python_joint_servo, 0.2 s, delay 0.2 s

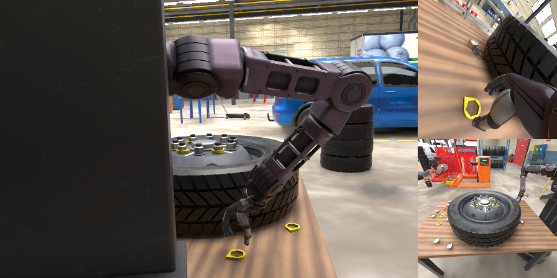R joints 55 84 -124 123 -32 -22 91, 252 -266 56, 0 0 -100, 83 56 0, 54, tips 12 6 104, 20 73 105, 6 73 105, -8 33 56, -18 33 50. Torso joints 699. Base. Camera -572 -140 463, 98 -7 -17, -8 -100 -3
arm.servo_j([0.955, 1.474, -2.158, 2.151, -0.564, -0.376, 1.595])
arm.gripper.move(0.054)
arm.move_thumb(0.012, 0.006, 0.104)
arm.move_index(0.020, 0.073, 0.105)
arm.move_middle(0.006, 0.073, 0.105)
arm.move_ring(-0.008, 0.033, 0.056)
arm.move_little(-0.018, 0.033, 0.050)
torso.move(0.699)
base.move(0.000, 0.000, 0.000)

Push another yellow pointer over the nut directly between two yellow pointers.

arm.servo_j([0.923, 1.443, -2.145, 2.116, -0.619, -0.382, 1.657])
arm.move_little(-0.018, 0.033, 0.049)
